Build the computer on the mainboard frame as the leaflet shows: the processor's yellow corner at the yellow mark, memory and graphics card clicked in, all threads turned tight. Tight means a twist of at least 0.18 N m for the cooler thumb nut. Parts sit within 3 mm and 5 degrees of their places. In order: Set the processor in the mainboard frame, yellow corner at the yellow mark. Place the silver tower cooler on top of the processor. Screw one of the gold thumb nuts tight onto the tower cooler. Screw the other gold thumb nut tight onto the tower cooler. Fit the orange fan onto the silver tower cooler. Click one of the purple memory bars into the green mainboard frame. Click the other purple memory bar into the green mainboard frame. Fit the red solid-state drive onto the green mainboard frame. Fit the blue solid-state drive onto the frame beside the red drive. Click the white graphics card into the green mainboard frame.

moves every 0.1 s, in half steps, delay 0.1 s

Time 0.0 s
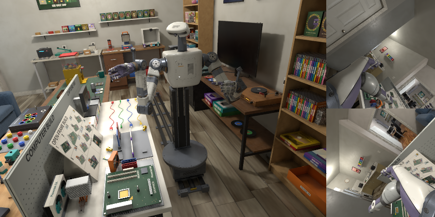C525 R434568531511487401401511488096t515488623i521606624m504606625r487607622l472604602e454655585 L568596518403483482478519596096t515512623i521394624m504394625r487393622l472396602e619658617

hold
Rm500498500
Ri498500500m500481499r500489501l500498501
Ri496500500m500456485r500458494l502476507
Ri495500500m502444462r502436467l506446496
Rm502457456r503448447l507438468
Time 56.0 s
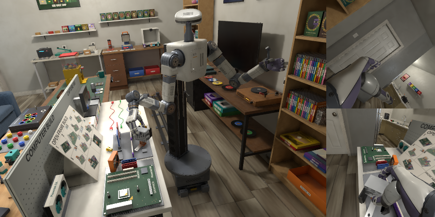C525 R453658511537590478459495409061t515509624i524585625m507584626r490540566l479539559e494659591 L646576538427483433431519570096t515512623i521394624m504394625r487393622l472396602e638638649

hold
hold
hold
Rt500505500i499495500m500495500
hold
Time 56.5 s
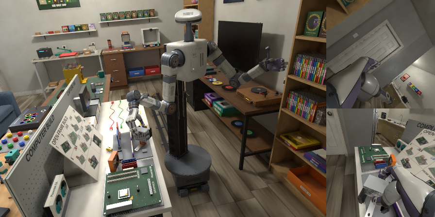C525 R453657512537590477457495410059t515510624i524584625m507584626r490540566l479539559e495659591 L646576538427483433431519570096t515512623i521394624m504394625r487393622l472396602e638638649

R500500502t500505500i500495500m500495500
Rt500504500i500495500m500495500
Rt500504500i500495500m500494500
Rt500504500i500495500m500494500
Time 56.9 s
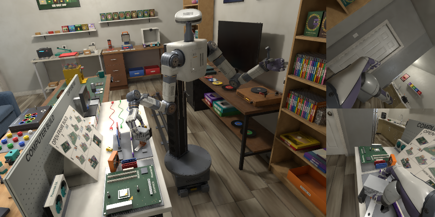C525 R453657512537590477457495410047t515515624i524577625m507577626r490540566l479539559e495659592 L646576538427483433431519570096t515512623i521394624m504394625r487393622l472396602e638638649

Rt500504500i500495500m500499500
Rt500504500i500495500
Rt500501500i500499500m500498499
Rt501511498i499495499m499493498r500501499l500500499
Rt502521495i499490497m499488496r500500497l500500497
Rt502528493i499486497m499486496l501500497
Rt502527493i499486497r500500497
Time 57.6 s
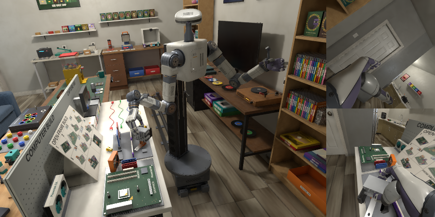C525 R453657512537590477457495410039t515520624i524574625m506573625r490540564l478539558e495659592 L646576538428483433431519570096t515512623i521394624m504394625r487393622l472396602e638638649

Rt502528492i499485497m500485496r500500497l501501498
Rl501501498
Rr500500497l500500498
Rr500500497l500500498
R502496500
R504480499r500501497l500501498
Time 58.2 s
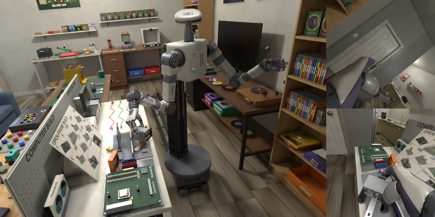C525 R453657512536590477457495410038t515520624i524573625m507573625r490540560l479540554e495659592 L646576538427483433431519570096t515512623i521394624m504394625r487393622l472396602e638638649

R509458494500502500500
R512436474500508500500
R513426452500514500500r500501499l500501499e481492432
R508434424500522500500
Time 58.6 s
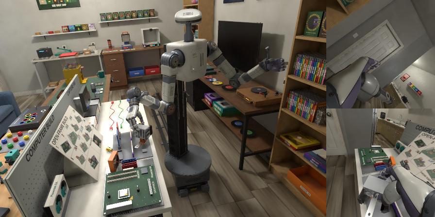C525 R455649509536590476453495412038t514520624i524573625m507573625r490541557l478541552e492658584 L646576538427483433431519570096t515512623i521394624m504394625r487393622l472396602e638638649

R500450405500528500500
R493464395500530500500i498486497r499502499
R488474394500532500500
R486482392498532500500
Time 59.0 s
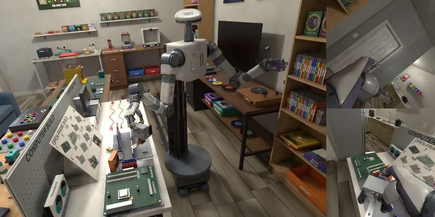C525 R454640489531590471438496422038t514520624i524573625m507573625r490542556l478541551e490654567 L646576538428483433431519570096t515512623i521394624m504394625r487393622l472396602e638638649

R484486393499532502500
R484490393499532502500
R484492391498532500500
R481496389498532500500
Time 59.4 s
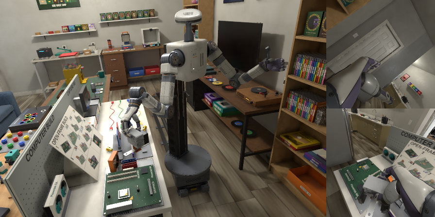C525 R451638467523591464422495438038t514520624i524573625m507573625r490543556l478541551e492648552 L646576538428483433431519570096t515512623i521394624m504394625r487393622l472396602e638638649

R482496391500532500500
R482498391500532502500
R482500391499532502500t504528492
R482504391498530500500
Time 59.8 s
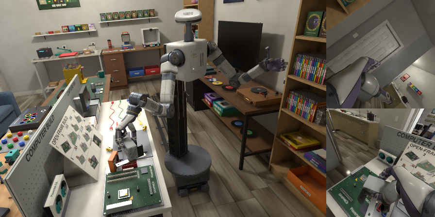C525 R447637445514591461410495457038t514520624i524573625m507573625r490543556l478541551e492637537 L646576538428483433431519570096t515512623i521394624m504394625r487393622l472396602e638638649

R484506391498530500500
R485512397498526500500
R487520404498522500500
R490530433498514500500
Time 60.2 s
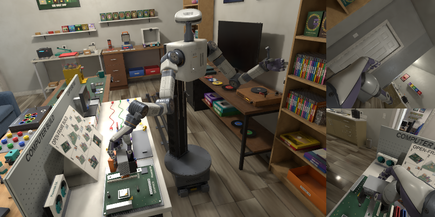C525 R443640423506591458403495475038t515520624i524573625m507573625r490543556l478541551e491621523 L646576538428483433431519570096t515512623i521394624m504394625r487393622l472396602e638638649

R495534464
R499524486
hold
R502498501
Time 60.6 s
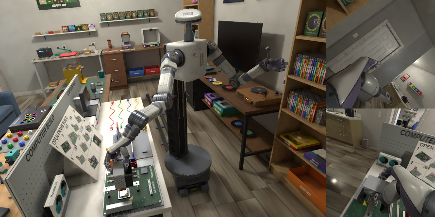C525 R441645416504590458402495479038t515520624i524573625m507573625r490543556l478541551e490616520 L646576538428483433431519570096t515512623i521394624m504394625r487393622l472396602e638638649

hold
hold
hold
hold
R500496502
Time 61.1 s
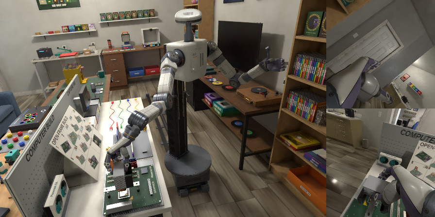C525 R442645416504590457402495479038t515520624i524573625m507573625r490543556l478541551e490616520 L646576538427483433431519570096t515512623i521394624m504394625r487393622l472396602e638638649

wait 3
R500504500500500498500
R500512500501500496500
R500518500
R500516500
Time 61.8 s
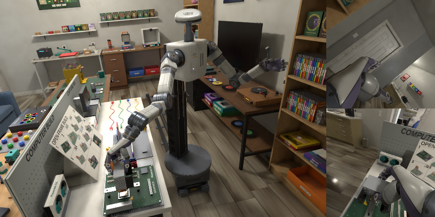C525 R442647415506590458402497479038t515520624i524573625m507573625r490543556l478541551e489616520 L646576538427483433431519570096t515512623i521394624m504394625r487393622l472396602e638638649

R500510500
hold
hold
R500496502
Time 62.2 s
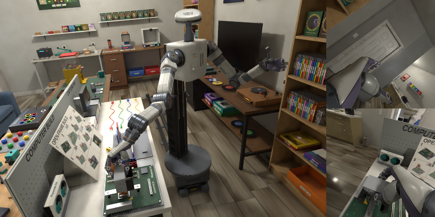C525 R442649415506590458402497479038t515520624i524573625m507573625r490543556l478541551e489616520 L646576538427483433431519570096t515512623i521394624m504394625r487393622l472396602e638638649

hold
R500500502
R500506502
R500512502
R500512502
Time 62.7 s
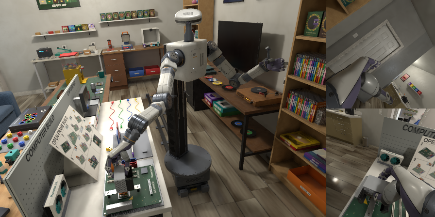C525 R442651415506590458402497479038t515520624i524573625m507573625r490543556l478541551e489616520 L646576538427483433431519570096t515512623i521394624m504394625r487393622l472396602e638638649

R500508500
hold
hold
R500496502
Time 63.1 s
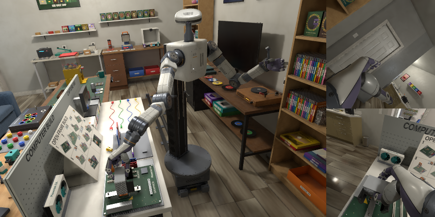C525 R442652415506590458402497479038t515520624i524573625m507573625r490543556l478541551e489616520 L646576538427483433431519570096t515512623i521394624m504394625r487393622l472396602e638638649

hold
R500500502t502521495i499489498m499489497
Rt501507499i500496499m500496499
Rt500499500i500501500m500501500
Rt500497500i500503500m500503500
Rt500496500i500505500m500505500
Rt500491500i500510500m500510500r500498504l500499502
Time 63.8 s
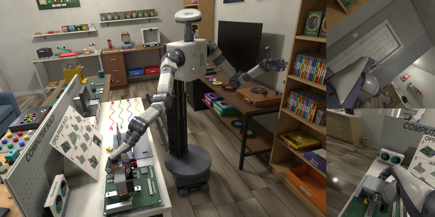C525 R442652415506590458402497479044t515517624i524575625m507575626r490543556l478541551e489617521 L646576538427483433431519570096t515512623i521394624m504394625r487393622l472396602e638638649

Rt500494500i500507500m500507500r500499503l501498505
Ri500504500r500498507l500499504
R500496500r500500504
R500480500t500501500i500499500m500499500r500500504l500500502
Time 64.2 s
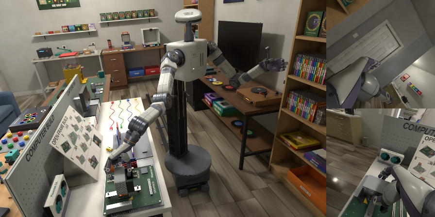C525 R442652415506590458402497479058t515511624i524583625m507583626r490541561l478540555e489617521 L646576538427483433431519570096t515512623i521394624m504394625r487393622l472396602e638638649

R500460500r500500502
R500450500r500500502
R500454500r500500502l501500502
R500470500r500500502
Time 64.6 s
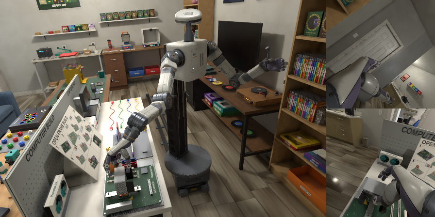C525 R442645415506590458402497479056t515511624i524582625m507582626r490541564l478540557e489615520 L646576538427483433431519570096t515512623i521394624m504394625r487393622l472396602e638638649

hold
Rr500499501l500500501
Rl500499501
hold
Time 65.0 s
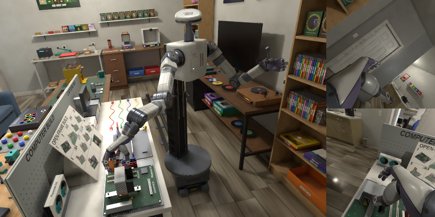C525 R442642415506590458402497479056t515511624i524582625m507582626r490540566l478539559e490615519 L646576538427483433431519570096t515512623i521394624m504394625r487393622l472396602e638638649

Rt500499500i500501500m500499499
Rt500494501i498507501m499489496
Rt500486501i495516501m498474481
Rt500480499i494519499m499466463
Rt500482498i493515497m501473460
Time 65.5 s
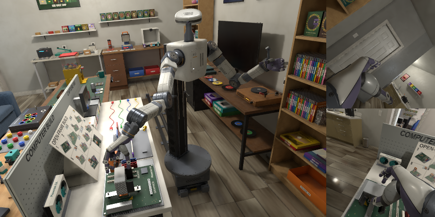C525 R442642415506590458402497479064t515498625i520598626m505556607r490540566l478539560e489615519 L646576538427483433431519570096t515512623i521394624m504394625r487393622l472396602e638638649

Rm501487471
hold
Rm500499494
Rm500500496
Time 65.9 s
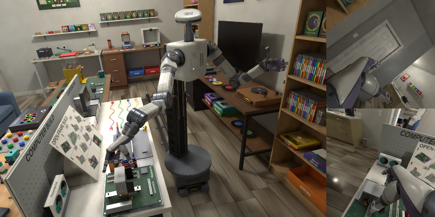C525 R442642415506590458402497479071t515488623i515605624m506543577r490540566l478539560e489615519 L646576538427483433431519570096t515512623i521394624m504394625r487393622l472396602e638638649

hold
Re490502502
Re475504508
Re462504511
Re456500513
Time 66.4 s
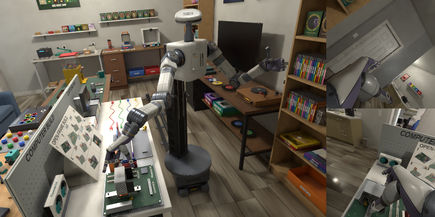C525 R442642415506590458402497479072t515488623i515605624m506543575r490540566l478539560e485615521 L646576538428483433431519570096t515512623i521394624m504394625r487393622l472396602e638638649

Re455496511
Re455492511
Re455488511
R500498500e457486508
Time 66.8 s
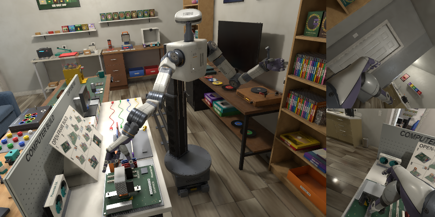C525 R442642415506590458402496479072t515488623i515605624m506543575r490540566l478539560e479615522 L646576538427483433431519570096t515512623i521394624m504394625r487393622l472396602e638638649

Re459482508
Re461478508
Re463474507
R500500500e464474505
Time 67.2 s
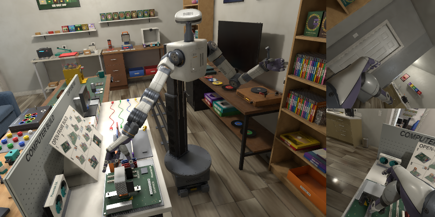C525 R442642415506590458402496479072t515488623i515605624m506543575r490540566l478539560e468610524 L646576538427483433431519570096t515512623i521394624m504394625r487393622l472396602e638638649

Re466472504
Re470468503
Re474466502
R500500500e475464500
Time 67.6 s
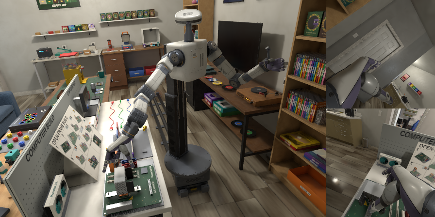C525 R442642415506590458402496480072t515488623i515605624m506543575r490540566l478539560e462604525 L646576538427483433431519570096t515512623i521394624m504394625r487393622l472396602e638638649

Re479466499
Re483466498
R500500510500498500500t500517501i500488501
R499502531500496500500e445456526
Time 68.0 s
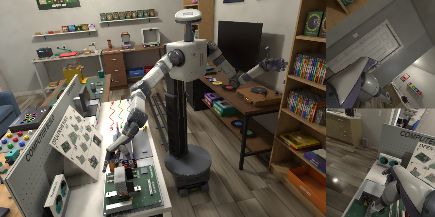C525 R442642415506590458402496479071t515488623i515605624m506543575r490540566l478539560e458597525 L646576538427483433431519570096t515512623i521394624m504394625r487393622l472396602e638638649

R501504547502490501500t500515501i500487501e428428536
R501504553505486503500t500512500i500488500e437392530
R506504550507482502500t500514500i500487500
R509506547507482502500t500514500i500489500
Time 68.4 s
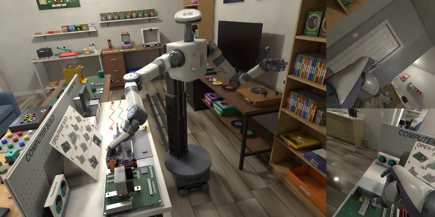C525 R442643425507591459404495473042t515508624i515587626m506543575r490540566l478539560e446578531 L646576538427483433431519570096t515512623i521394624m504394625r487393622l472396602e638638649

R510508551507478502500t500511500i500488500e521354493
R507510570512466505500t500501500i500497500m500500499e528362504
R503510590515452511500t501509498i501488498m500500497r500500498l501501498e521380518
R502510602516442515500t500502500i500495500m500501500r501500500l501500500e508404531
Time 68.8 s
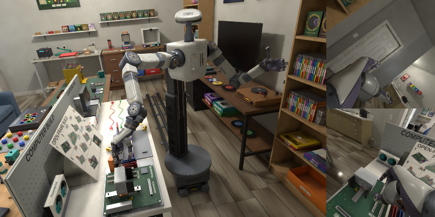C525 R444645437511594466412493454026t515519624i515576625m506543574r490540566l478539559e450550531 L646576538428483433431519570096t515512623i521394624m504394625r487393622l472396602e638638649

R505512604516440517500t500503500r500500501
R507514603514440517500t500505500i500495500m500500501r500501500
R508516601511440518500t501517496i502483496m500500497r500500497l500500498
R508514601509440518500t499499500i499501500m501500500r500500499l500500501
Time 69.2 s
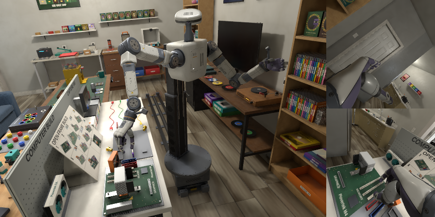C525 R445647458510597480439490421016t516525624i516568625m506544574r490541566l479539559e446540541 L646576538427483433431519570096t515512623i521394624m504394625r487393622l472396602e638638649

R508514601507440519500i499506501m500500501r500500501l500500501
R508512601503440522500t499490502
R511514602501440522500r500500501
R510514600499440521500
